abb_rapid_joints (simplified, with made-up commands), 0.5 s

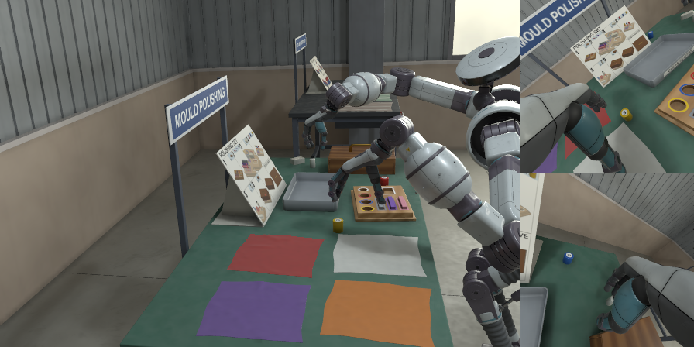R joints 139 22 -95 94 66 -93 92, 829 23 134, -1 -2 -100, 93 -38 -1, 52, tips 21 22 154, 30 94 155, 5 94 155. L joints 17 63 59 121 77 -98 7, 490 610 146, 0 0 -100, -100 0 0, 119, tips 21 14 152, 30 -130 154, 6 -130 154. Torso joints 292. Base. Camera 111 2077 733, 41 -85 -31, -91 -42 -6
T_ROB_R: MoveAbsJ [139.0,21.8,-94.6,93.6,65.9,-92.6,92.2], v10, fine, tool0;
T_ROB_R: g_MoveTo 51.5;
T_ROB_R: Set_thumb [21.0,22.3,153.7];
T_ROB_R: Set_index [29.8,94.3,154.6];
T_ROB_R: Set_middle [5.4,94.3,154.7];
T_ROB_L: MoveAbsJ [17.0,63.0,58.7,120.9,77.2,-97.6,7.2], v10, fine, tool0;
T_ROB_L: g_MoveTo 119.0;
T_ROB_L: Set_thumb [21.4,13.5,151.9];
T_ROB_L: Set_index [29.9,-129.6,153.6];
T_ROB_L: Set_middle [5.7,-130.1,154.5];
Set_torso [292.0];
Set_base [0.0,0.0,0.0];

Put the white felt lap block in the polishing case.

T_ROB_R: MoveAbsJ [137.3,23.3,-94.6,80.8,63.3,-91.7,88.5], v300, fine, tool0;
T_ROB_R: g_MoveTo 51.8;
T_ROB_R: Set_thumb [21.2,22.1,153.7];
T_ROB_R: Set_middle [5.5,94.3,154.6];
T_ROB_L: MoveAbsJ [17.1,63.1,58.9,120.9,77.4,-97.8,7.3], v10, fine, tool0;
Set_torso [290.9];
